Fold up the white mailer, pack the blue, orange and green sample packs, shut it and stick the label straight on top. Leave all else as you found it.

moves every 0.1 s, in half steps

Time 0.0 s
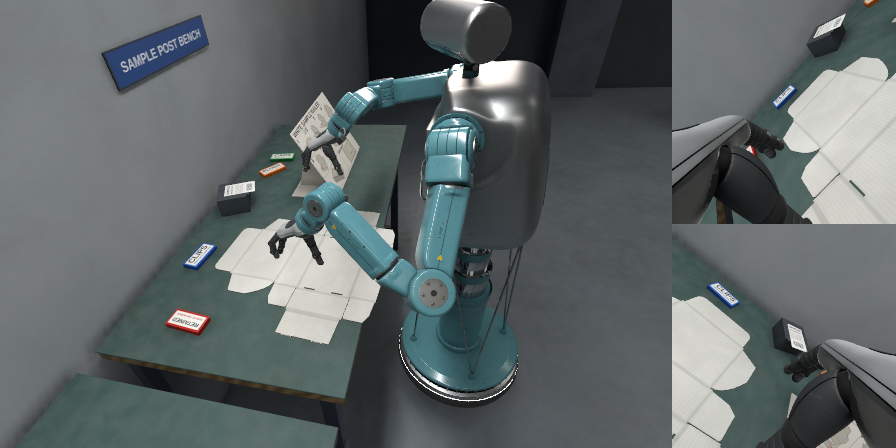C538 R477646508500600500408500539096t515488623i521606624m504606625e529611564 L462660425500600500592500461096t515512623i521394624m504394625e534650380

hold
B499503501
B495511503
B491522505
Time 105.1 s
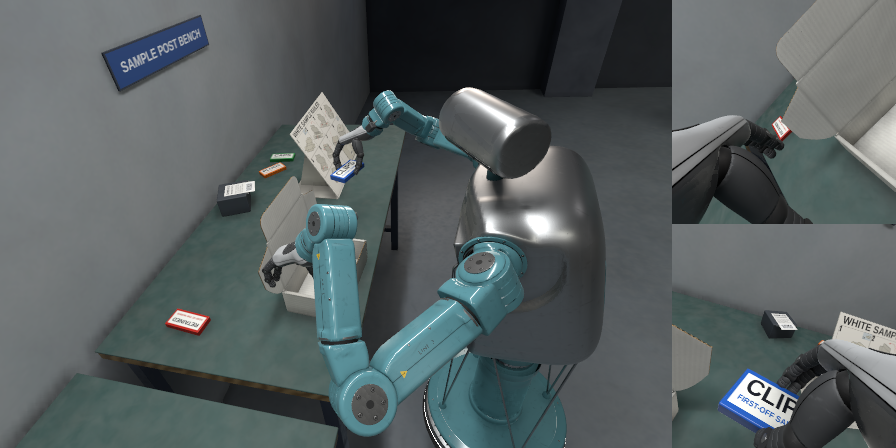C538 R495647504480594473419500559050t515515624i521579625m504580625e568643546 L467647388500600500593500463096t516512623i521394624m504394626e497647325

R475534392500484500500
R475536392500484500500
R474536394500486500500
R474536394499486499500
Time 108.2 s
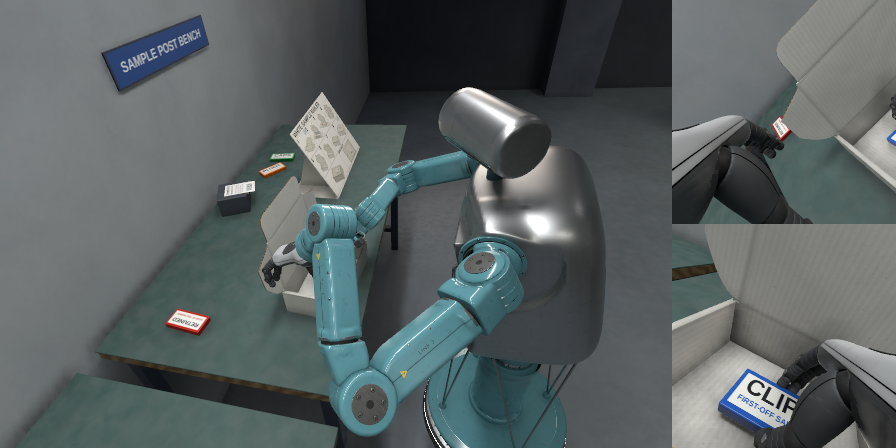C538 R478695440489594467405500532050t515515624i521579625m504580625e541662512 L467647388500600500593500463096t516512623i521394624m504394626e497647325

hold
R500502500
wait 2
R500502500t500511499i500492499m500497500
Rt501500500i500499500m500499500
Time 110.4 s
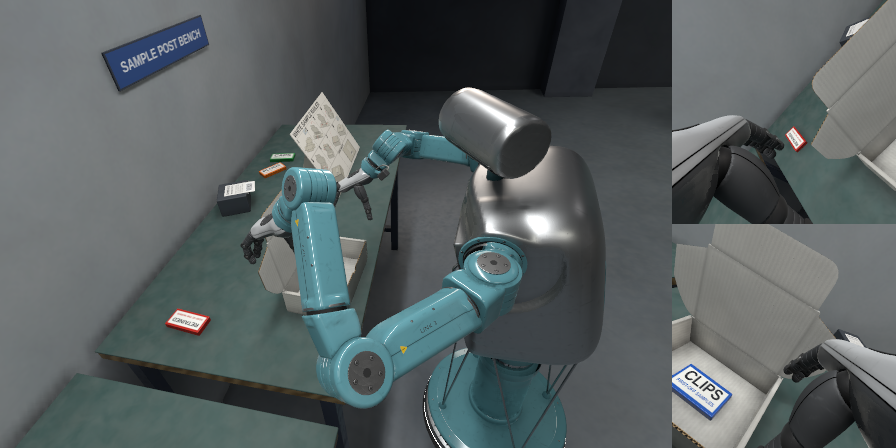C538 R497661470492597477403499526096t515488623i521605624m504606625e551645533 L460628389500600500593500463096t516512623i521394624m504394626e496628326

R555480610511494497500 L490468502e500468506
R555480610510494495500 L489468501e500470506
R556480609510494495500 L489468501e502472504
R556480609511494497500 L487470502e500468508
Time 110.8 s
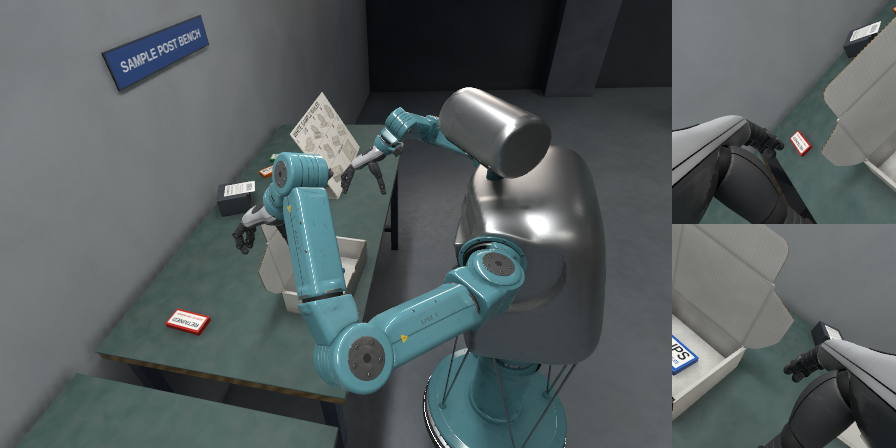C538 R509657493495599484402499521096t515488623i521605624m504606625e572642548 L458622389500600500593500463096t516512623i521394624m504394626e496622327

R554478607510494498500 L489468501e502468507
R554480607511494497500 L489470501e502470507
R554478607511494497500 L487470502
R554478607510494498500 L489468501
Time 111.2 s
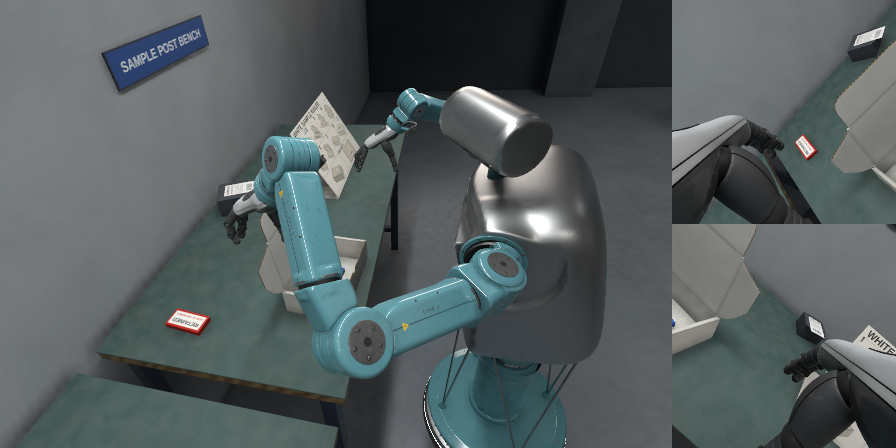C538 R521652516497600491401499517096t515488623i521605624m504606625e596638555 L455615389500600500593500463096t516512623i521394624m504394626e496616329

R556480609508494497500 L489470501
R556478609511494497500 L487470502e506468508
R554478607511494497500 L489468501
R550480601510496498500 L490468499
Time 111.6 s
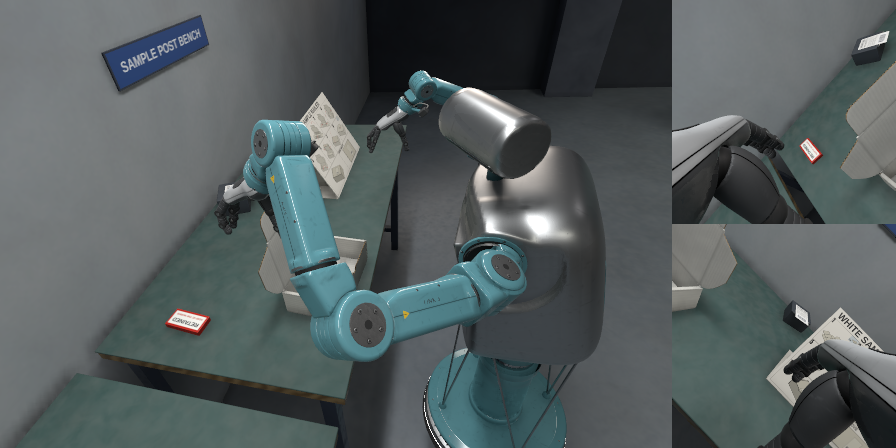C538 R533648540499600498401500512096t515488623i521605624m504606625e617633554 L453608389500600500593500463096t516512623i521394624m504394626e496610332

R532488563507498498500 L493482502
R513496522
hold
R499500499
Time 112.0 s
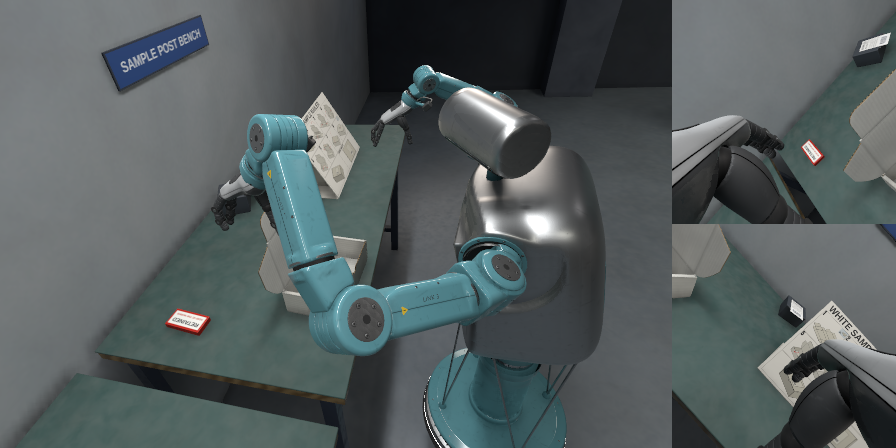C538 R535647545500600500401500512096t515488623i521605624m504606625e623631553 L452607390500600500593500463096t516512623i521394624m504394626e496609333

L500500500
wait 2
B500497497
B502491487
B503482474
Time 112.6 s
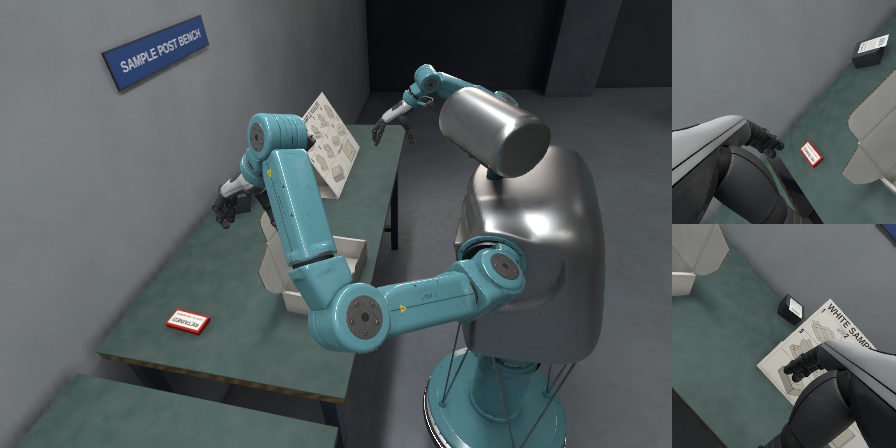C538 R536646546500600500401500513096t515488623i521605624m504606625e625631554 L452607391500600500593500462096t516512623i521394624m504394626e495609336

R500502506 B504473461
B505465450
B506458441
B506453435
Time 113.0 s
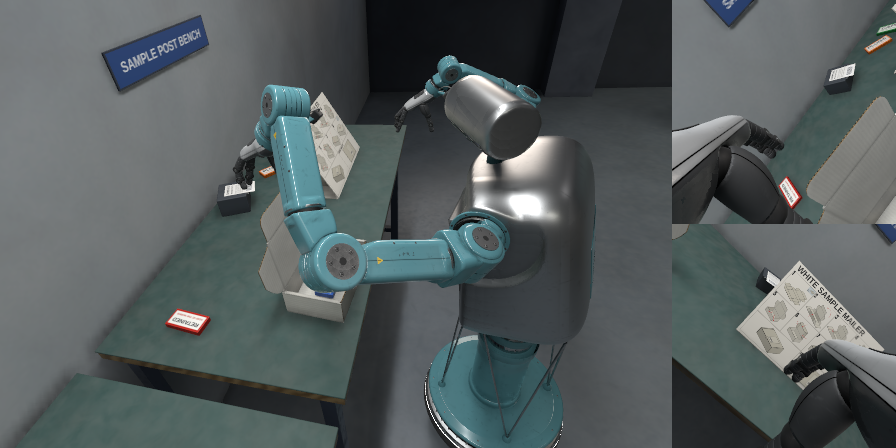C538 R562646570500600500404500528096t515488623i521605624m504606625e650631564 L454607430500600500586500448096t516512623i521394624m504394626e489609368

B506450430
B506448426
B506447425
B506449427
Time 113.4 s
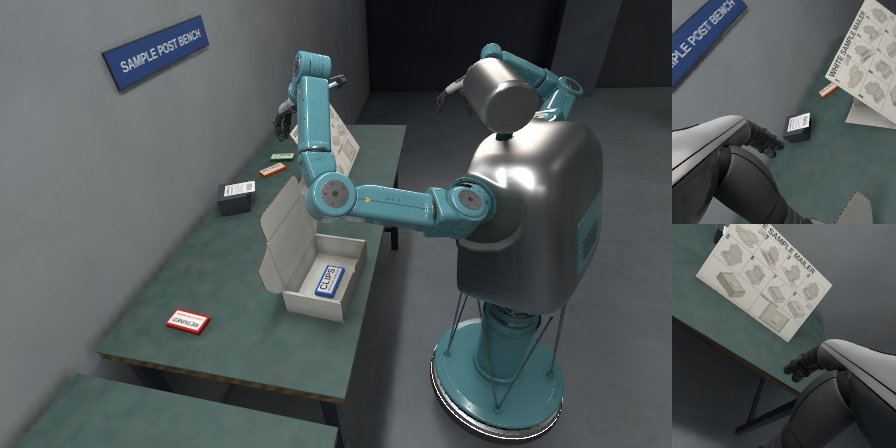C538 R605647599500600500413500549096t515488623i521605624m504606625e689631573 L469607486500600500572500431096t516512623i521394624m504394626e489609417

B506452432
B505457438
B505462447
B504470457
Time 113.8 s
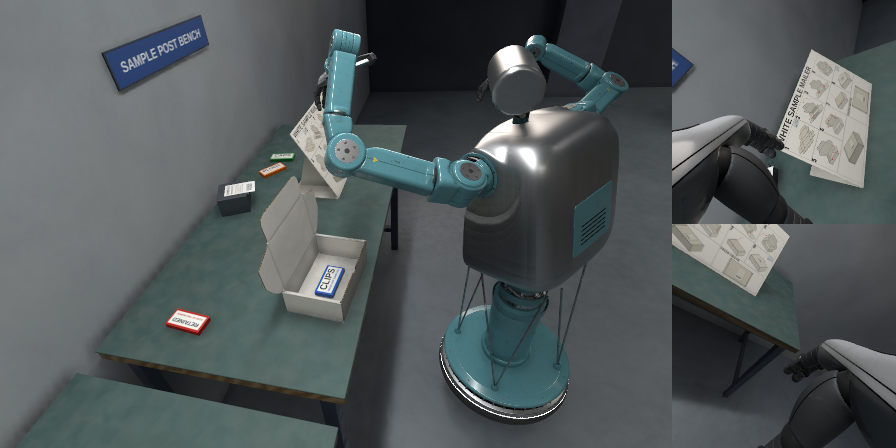C538 R647647614500600500424500564096t515488623i521605624m504606625e724631573 L492607530500600500557500418096t516512623i521394624m504394626e497609459

B503478468
B502487480
B502496491
B504505491
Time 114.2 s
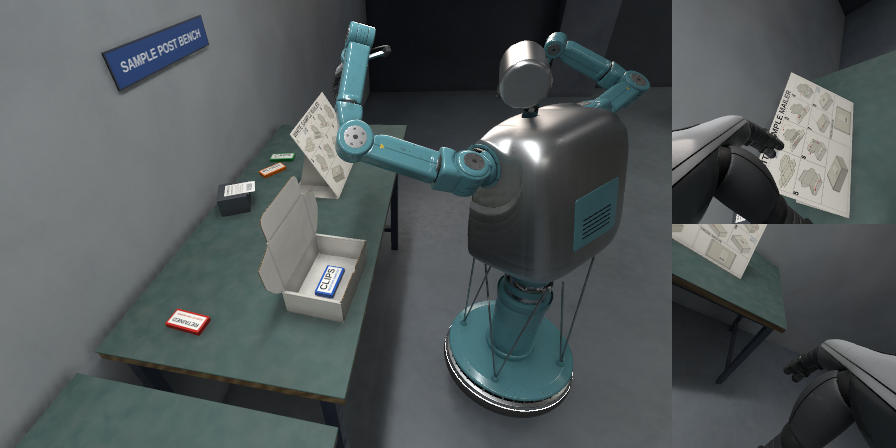C538 R662647618500600500428500570096t515488623i521605624m504606625e736631571 L502607544500600500551500414096t516512623i521394624m504394626e502609473

B510515479
B518524464
B524531450
B529537440
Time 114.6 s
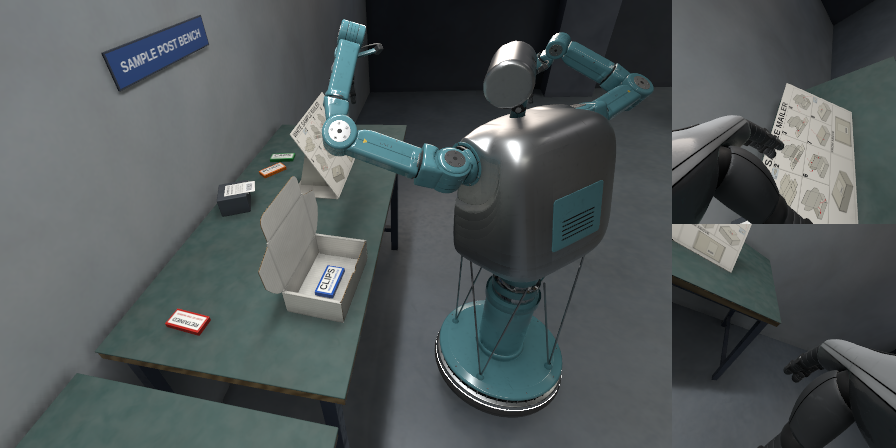C538 R665647616500600500436500576096t515488623i521605624m504606625e734631562 L498607559500600500543500409096t516512623i521394624m504394626e491609487

B533541433
B536544429
B536544429
B534542431
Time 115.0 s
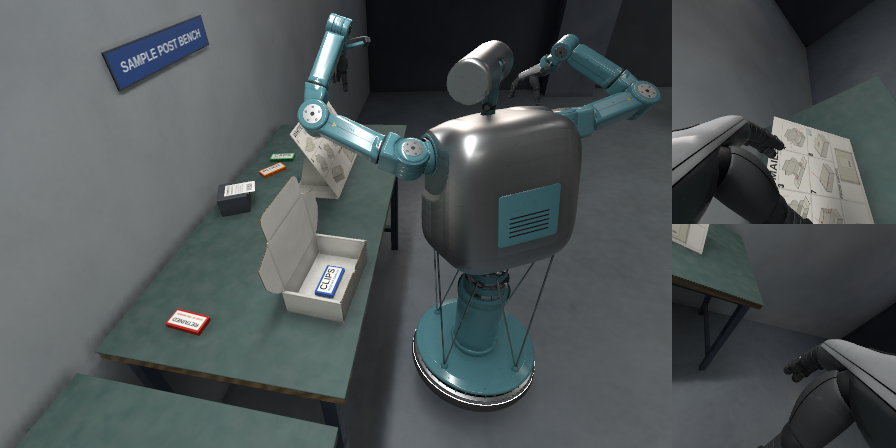C538 R671647611500600500453500588096t515488623i521605624m504606625e727631543 L495607591500600500522500403096t516512623i521394624m504394626e474609523

B531539437
B527534445
B521527456
B514519469
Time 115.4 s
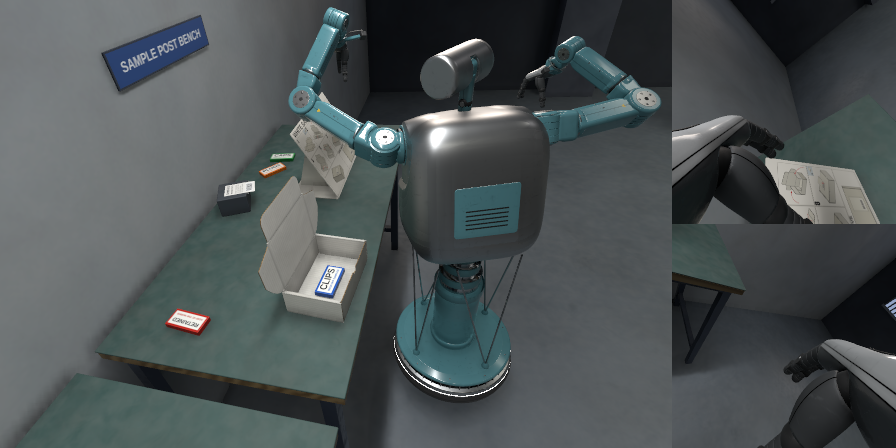C538 R675647607500600500468500595096t515488623i521605624m504606625e719631530 L499607615500600500507500400096t516512623i521394624m504394626e466609553

B507510484
hold
hold
hold
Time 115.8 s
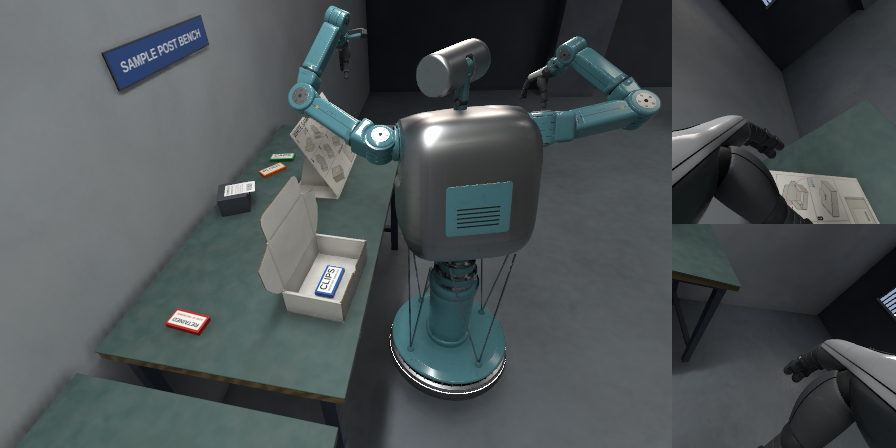C538 R676647606500600500472500596096t515488623i521605624m504606625e718631528 L500607621500600500502500400096t516512623i521394624m504394626e466609558

hold
hold
hold
hold
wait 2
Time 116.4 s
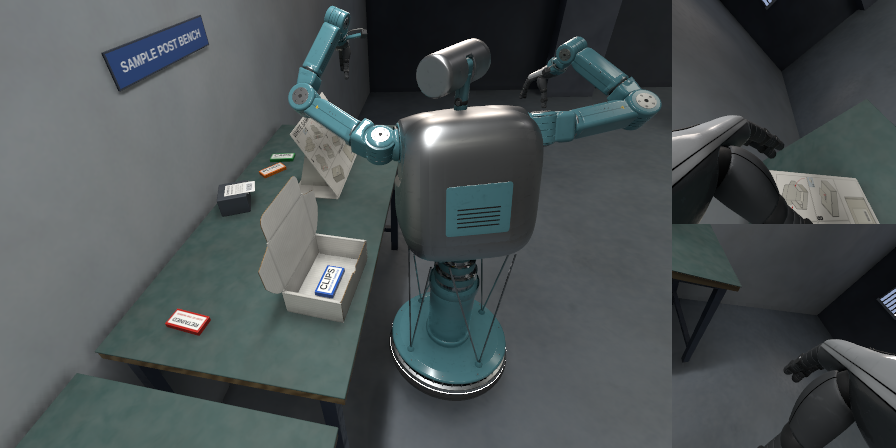C538 R676647606500600500472500596096t515488623i521605624m504606625e718631528 L500607621500600500502500400096t516512623i521394624m504394626e466609558

hold
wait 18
L457490483498490487500e478496467
L413478465496478475500e464500447
L390472455497474468500e463506445
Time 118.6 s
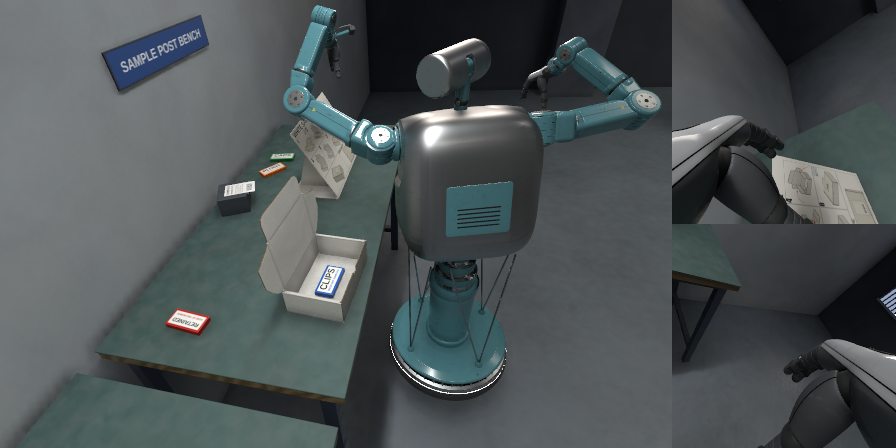C538 R676647606500600500472500596096t515488623i521605624m504606625e718631528 L492605617509600499510498401096t516512623i521394624m504394626e462609553

L393476458495474469500
L397482459496474472500
L399490461497476473500
L402506466500480476500
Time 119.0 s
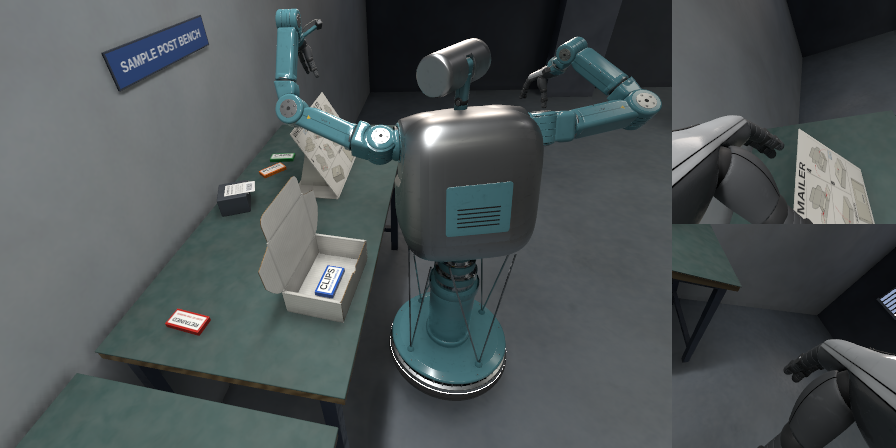C538 R676647606500600500472500596096t515488623i521605624m504606625e718631528 L468601608533594501528491405096t516512623i521394624m504394626e456611544

L406526470502484480500
L411546477506486484500
L415562481509490490500
L418572483512492492500
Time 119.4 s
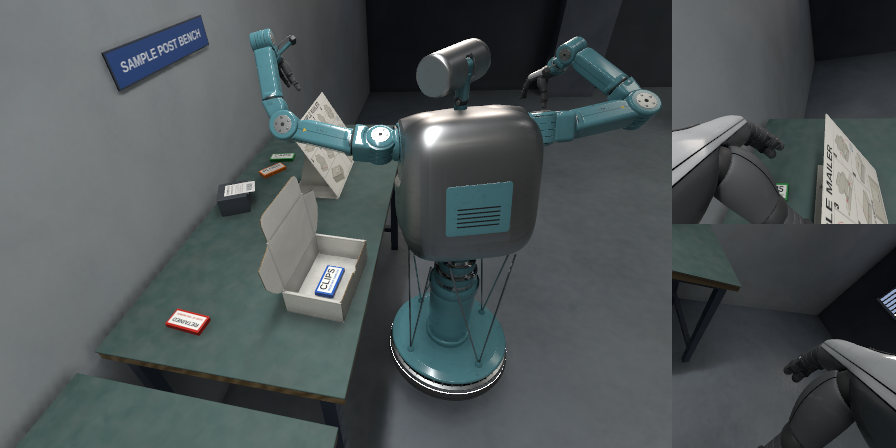C538 R676647606500600500472500596096t515488623i521605624m504606625e718631528 L452609604542590508535491407096t516512623i521394624m504394626e451620533

L420578488512492492500
L421580489512492492500
L423582490511492494500
L430584494508492494500
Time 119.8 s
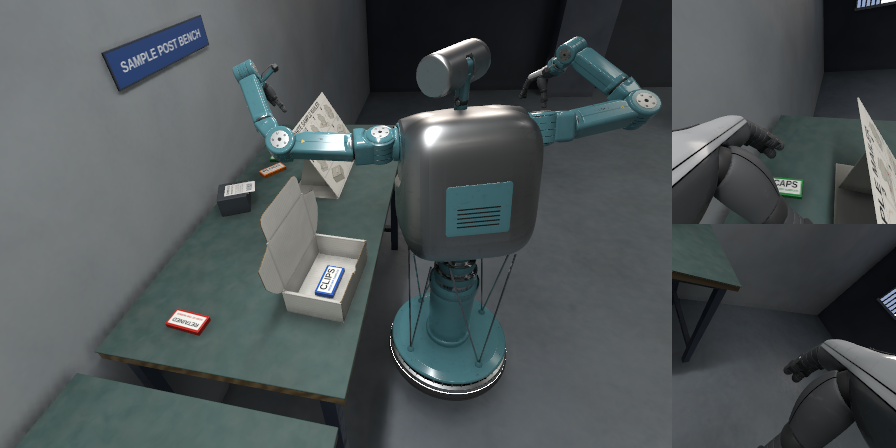C538 R676647606500600500472500596096t515488623i521605624m504606625e718631528 L435626602547587518540497408096t516512623i521394624m504394626e447628520

L436590499507490495500
L445594507504490498500
L453596514501488501500
L459600519500486503500
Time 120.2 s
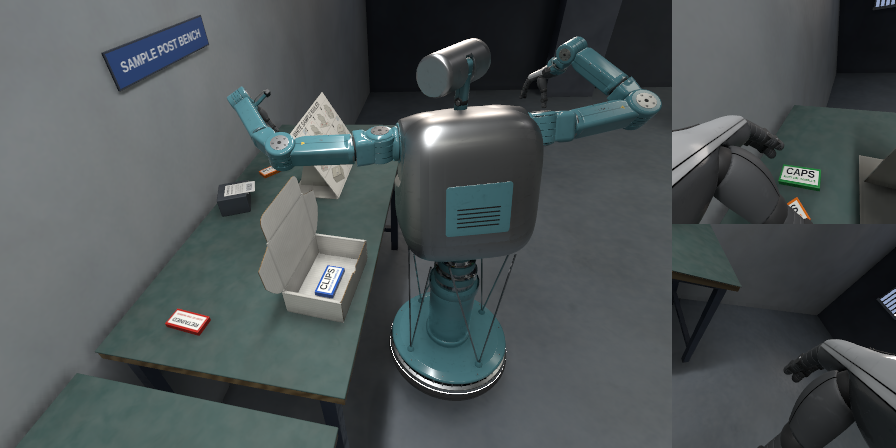C538 R676647606500600500472500596096t515488623i521605624m504606625e718631528 L422648604546585524548499412096t516512623i521394624m504394626e447631513

L462602522500486503500
L463604523500488503500
L465602525500488503500
L465602525499486504500
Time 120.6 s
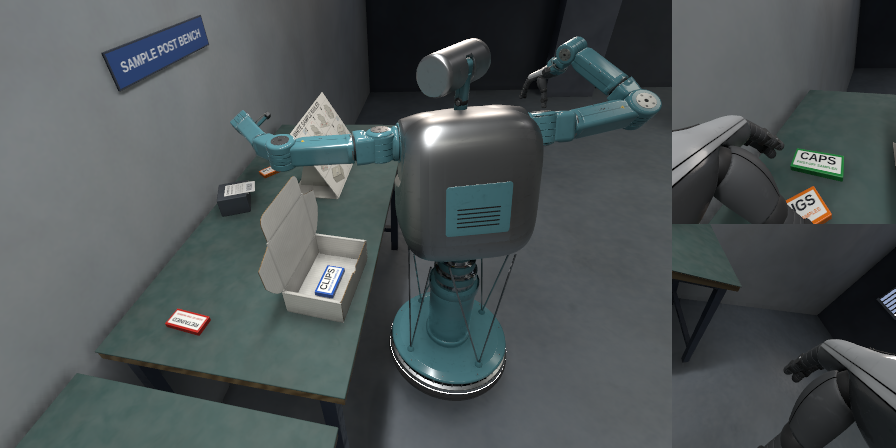C538 R676647606500600500472500596096t515488623i521605624m504606625e718631528 L414670609543586528555500417096t516512623i521394624m504394626e447632515

L467596522499486504500
L478562513
hold
hold
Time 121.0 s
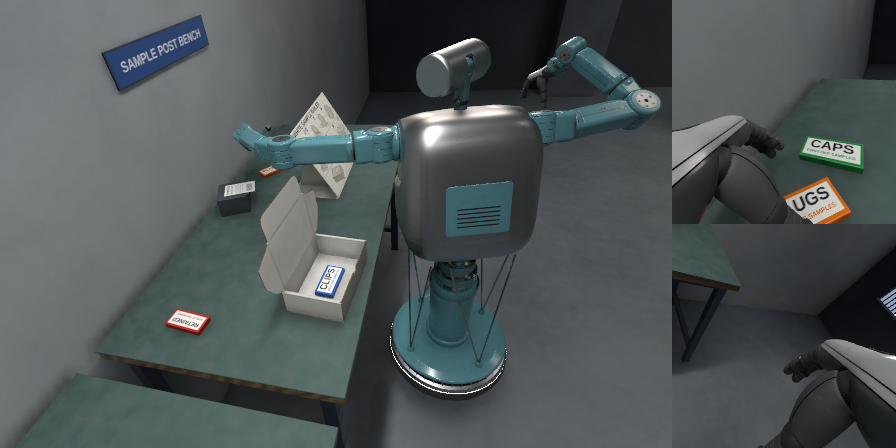C538 R676647606500600500472500596096t515488623i521605624m504606625e718631528 L410681611540587530559500419096t516512623i521394624m504394626e447634519

hold
hold
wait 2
L501500499
hold
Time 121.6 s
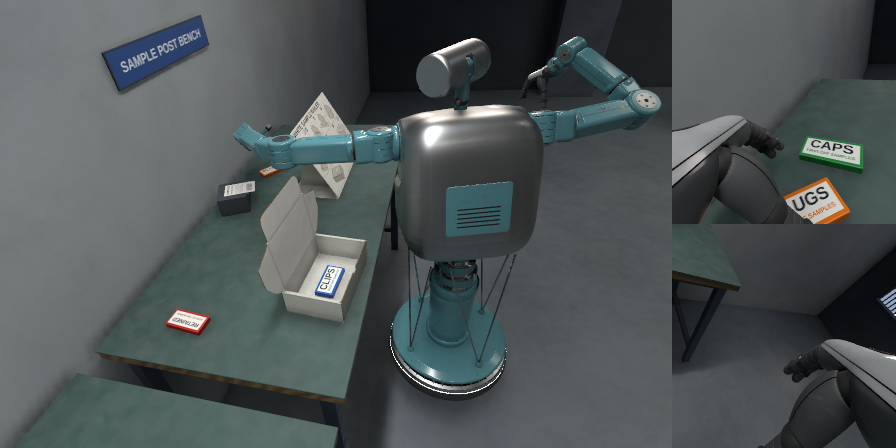C538 R676647606500600500472500596096t515488623i521605624m504606625e718631528 L410681611540587530559500420096t516512623i521394624m504394626e447634519

hold
hold
L500524500493498507500t500498501i500507502m500503500
L501546499488496516500t500492501i500512501m500508499
L501552499488496516500t500489501i500514501m500511500
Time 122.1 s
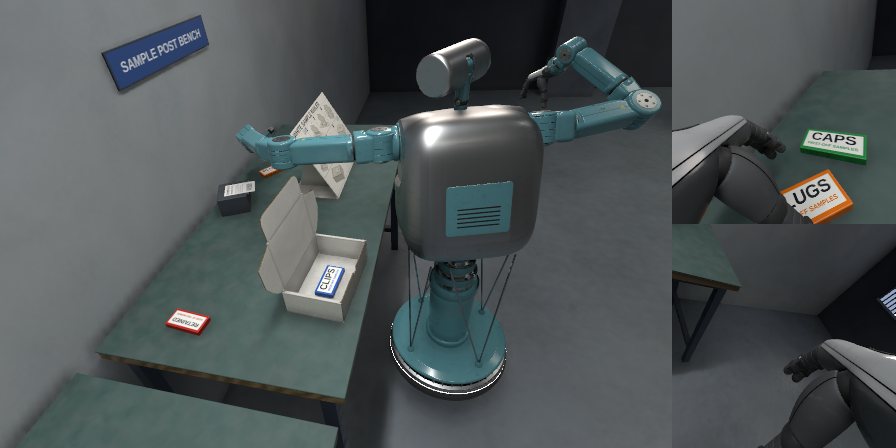C538 R676647606500600500472500596096t515488623i521605624m504606625e718631528 L410686611535590526560500420096t516510624i521402626m504397625e447634519

L499544499491496510500t500487501i500510500m500512500
L500536500495498506500i500511499m500512500
L500534500i500511500m500512500
L500532500t499497498i500511500m500512500
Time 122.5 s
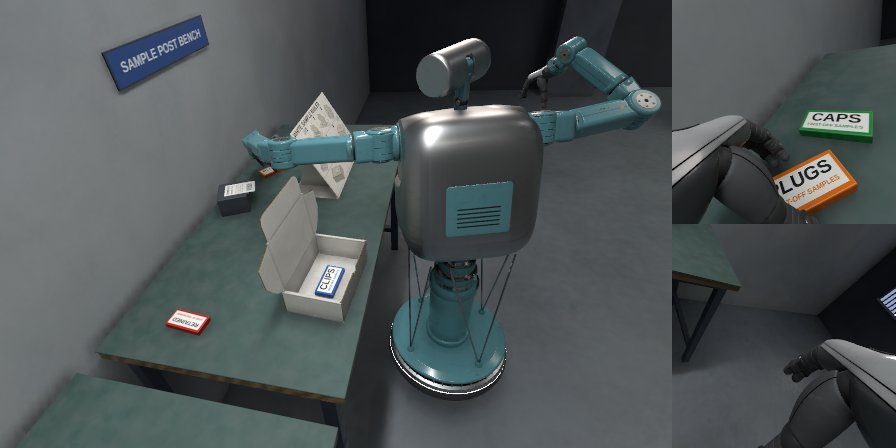C538 R676647606500600500472500596096t515488623i521605624m504606625e718631528 L410693610529593523562500421068t516497626i521415625m504411625e447635520

L500528500t499492499i500505500m500511500
L500518500t500490500i500504500m500499500
Lt500494500i500501500m500499500
Lt501492500i500508499m500504500
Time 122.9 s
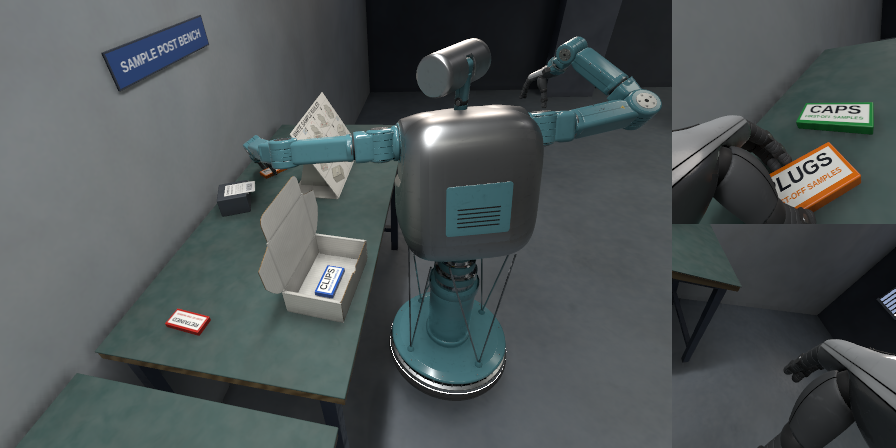C538 R676647605500600500472500596096t515488623i521605624m504606625e718631528 L410698610529593523562500421054t515490625i521422626m504420625e447636521

Lt501480497i499516497m500510498
Lt502468494i499523495m500514497
Lt502468493m500511497
Lt502468493i500524494m500512497
Lt502471494i500522495m500511498
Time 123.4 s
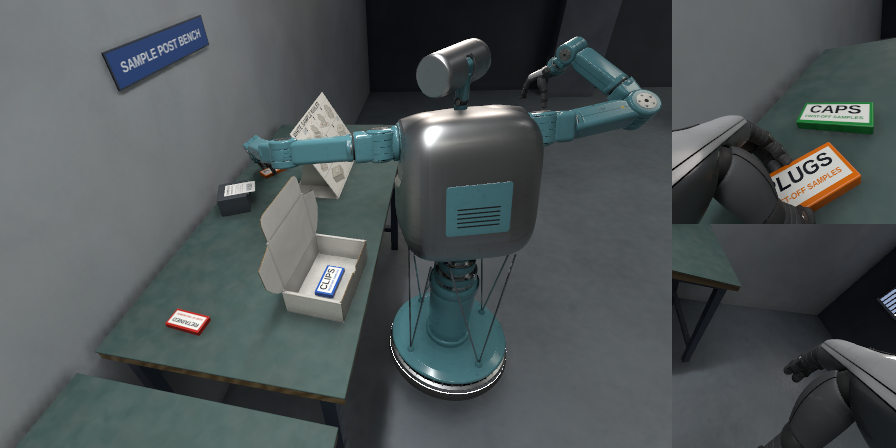C538 R676647606500600500472500596096t515488623i521605624m504606625e718631528 L410698610529593523562500421049t515488624i521424625m504424625e447636521

Lt501474495i499520496m500510498
Lt501477497i499517497m500508499
Lt501481497i499514497m500507499
Lt501484498i500512498m500506499
Lt500486499i500511498m500505499
Lt500487499i500510498
hold
Lt501483498i499511498
Lt501481498i499512498m500506499
Li499513498
Lt501480498
hold
Lt501481498
hold
Lt501483498i500512498
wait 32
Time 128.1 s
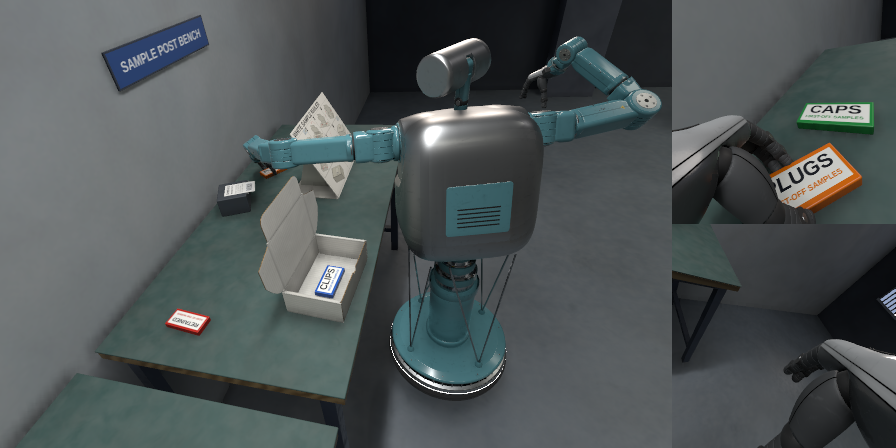C538 R676647606500600500472500596096t515488623i521605624m504606625e718631528 L410698610529593523562500421050t515489624i521425626m504424625e447636521

R527506497501498499500 L500474500
R553514494502496494500 L500444500
R566516489504496493500 L504416498501500499500
R567518490502494494500 L508404497502500494500t501484499m500505500
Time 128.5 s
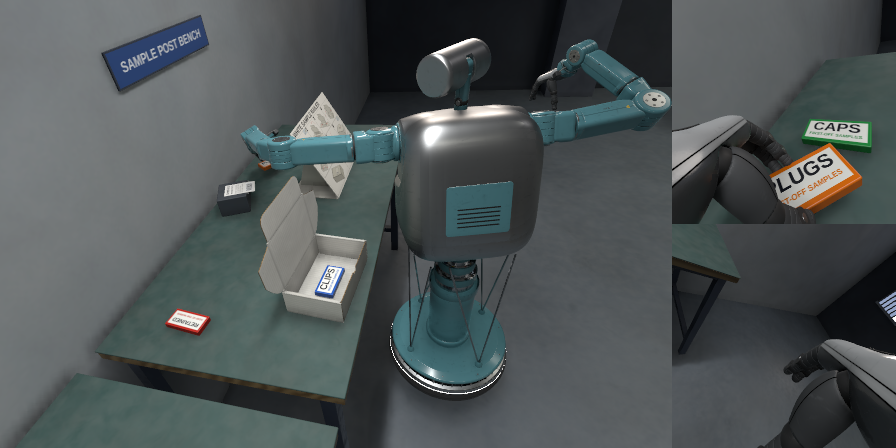C538 R687649604504600502469499595096t515488623i521605624m504606625e718628520 L411685610530592523562500421050t515489624i521425626m504424625e447634518

R566518492502494494500 L517396493502502489500
R565516493502496494500 L526392489503502484500m500505499
R565516491502496491500 L529390486505502480500t501484499i500511498
R565516491502496491500 L529392486505500480500t501485499i500510498m500504499
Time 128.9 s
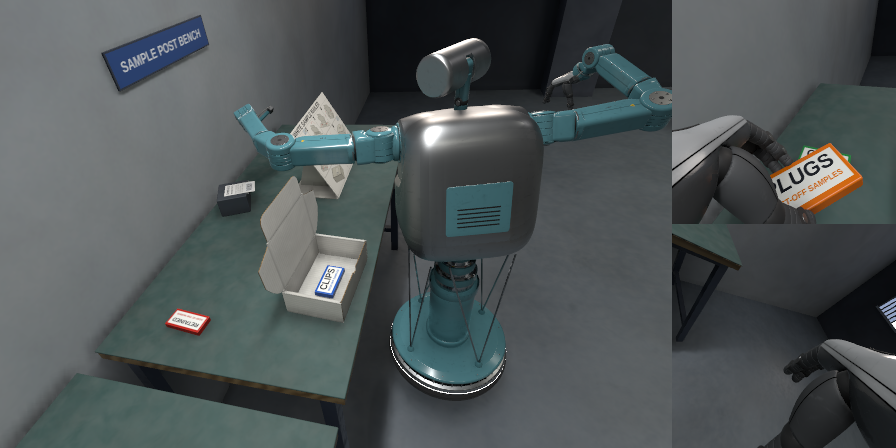C538 R701653602509600504465500594096t515488623i521605624m504606625e718625512 L416662608541588526561495421050t515490625i521425626m504425626e447632515

R563518492502494494500 L530392487505502480500
R565518493502494494500 L530390487505502480500i499510498m500504499
R566516492504496493500 L530390487505502480500t502483498
R565516491504496493500 L532392488505502480500
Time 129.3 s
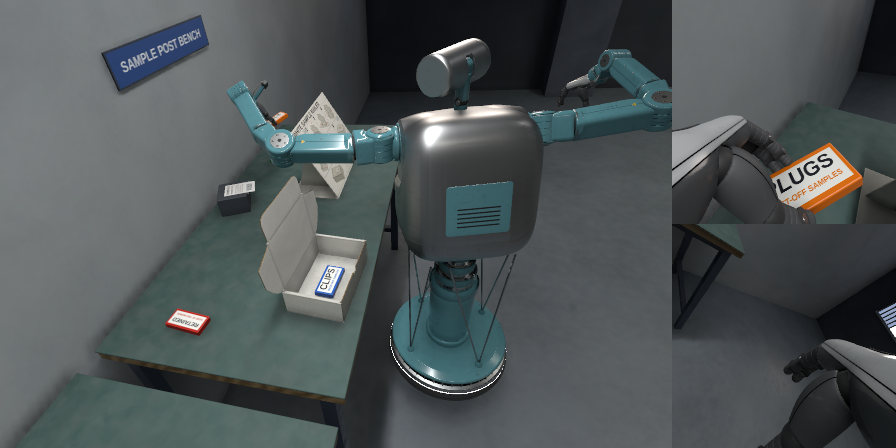C538 R715656601513599506462499592096t515488623i521605624m504606625e717623507 L423638605553580528559489420050t515490625i521425626m504425626e447630517

R565516491501496493500 L536396492503502484500
R565516493501496493500 L540402501504502490500
R565518493504494493500 L550412516500504500500e508478548
R565518491504494493500e501510499 L561422530498506511500e513470552
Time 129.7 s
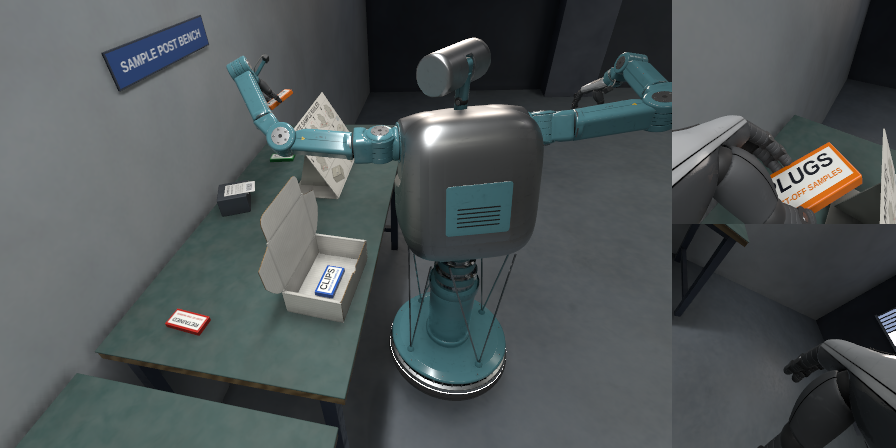C538 R729660599518598509458499591096t515488623i521605624m504606625e717623506 L433618606557577528557488419050t515490624i521425626m504424626e448627525

R566516489501496493500 L575432545496508523500
R565518493501496493500 L581442556495510533500t500485499i500511498
R565516493504496493500 L587448564494510537500
R560514492504496493500 L583452560494510537500
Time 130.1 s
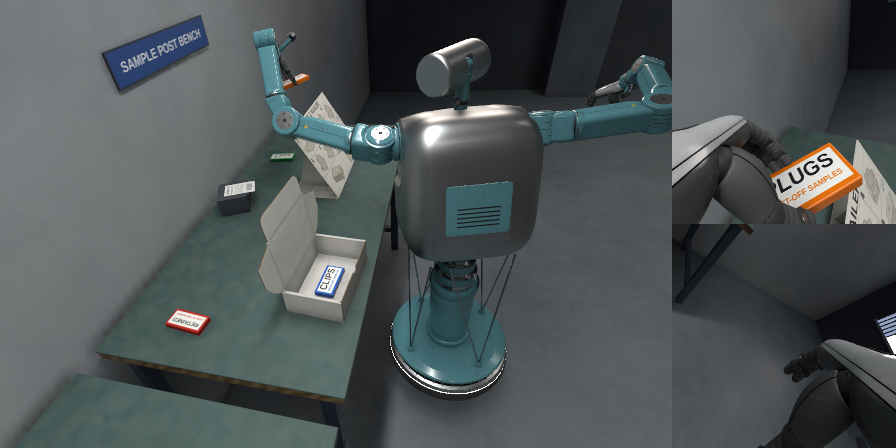C538 R743663597522597512455499589096t515488623i521605624m504606625e717625507 L449606618538590521553497415050t515490624i521425625m504424626e452619539

R538510494 L553470539496506526500t501483498
L519490514m500505499
Li499511498
hold
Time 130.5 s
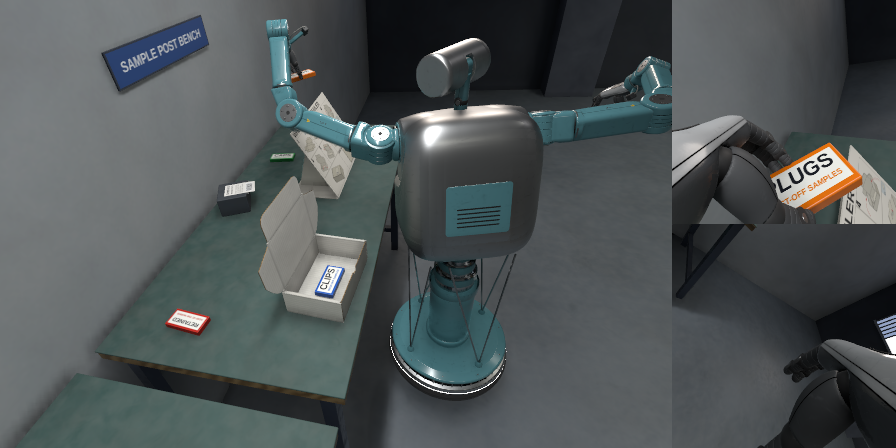C538 R746664597523597512455500589096t515488623i521605624m504606625e718626508 L453604621531593519552500415050t515490624i521425625m504424626e456616545

L501500501
hold
R500500500 L499502501
L499502501
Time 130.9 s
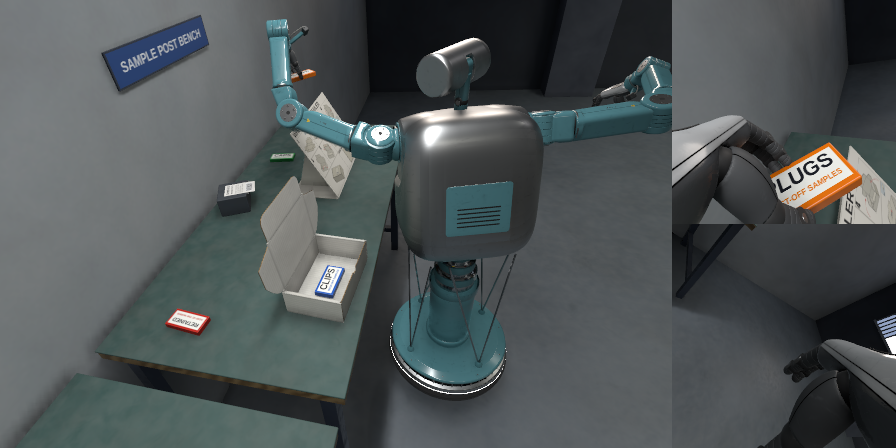C538 R746664597523597512455500589096t515488623i521605624m504606625e718626508 L453604621532593519552500414050t515490624i521425625m504424626e456616545

Lt501484499i500511498
hold
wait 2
Lt501483498 B500498502
B500496505
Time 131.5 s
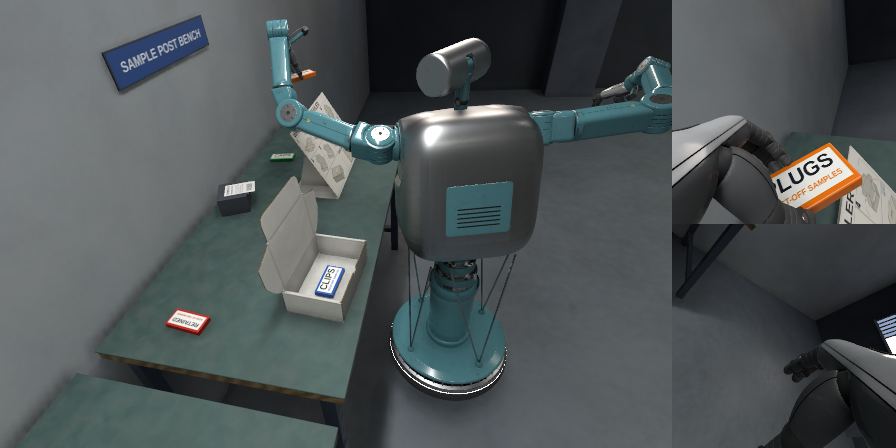C538 R746664597523597512455500589096t515488623i521605624m504606625e718626509 L453604621532593520552500415050t515490625i521425625m504424626e456616545

B500493510
B500490514
B500487519
B500485523
